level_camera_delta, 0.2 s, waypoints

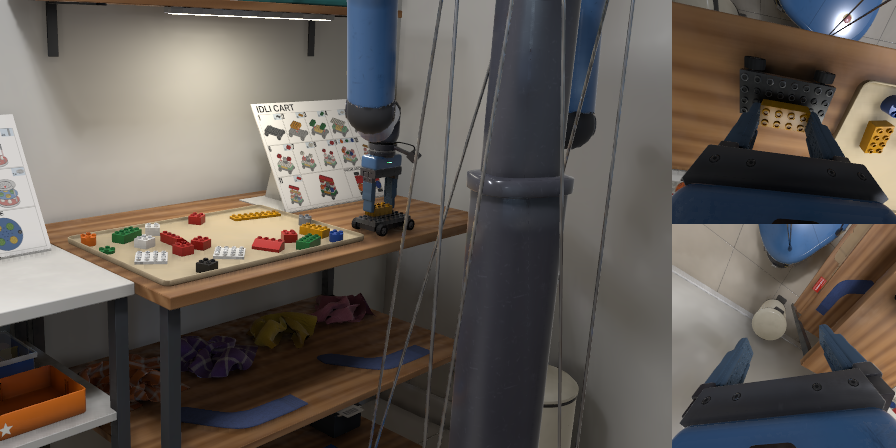R 459 342 1884, 0 100 0, -100 0 -1, 94. L 123 428 1892, 0 100 2, -71 1 -70, 63. Base. Camera 487, 1 25 97, 100 -4 0

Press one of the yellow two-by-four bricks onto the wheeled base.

R499501503500500500500 L497518497498500500490 B500500500
